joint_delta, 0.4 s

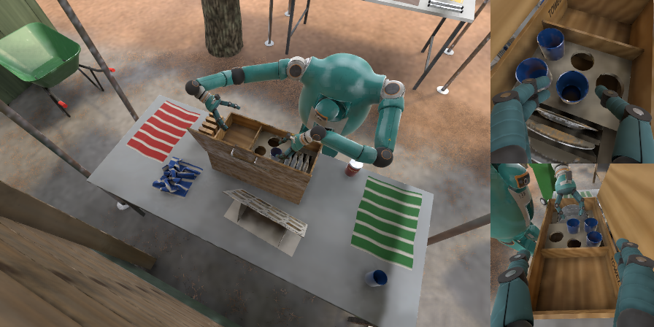R joints 34 74 7 66 127 -115 12, 392 -445 369, 1 85 -52, 100 -1 1, 126, tips 0 -75 146, 12 74 147, -12 74 147. L joints 78 27 -64 108 -117 59 -68, 394 -166 245, 19 -65 -73, -96 -28 0, 69, tips 0 44 146, 12 -42 147, -12 -42 147. Torso joints 487. Base. Camera 1111 5 1382, -43 -23 -87, -42 91 -3

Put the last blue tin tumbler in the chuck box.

R500500500501500500500500t500500500i500501500m500500500 L491573530576491536567514t500507500i500492500m500492500 B500500500
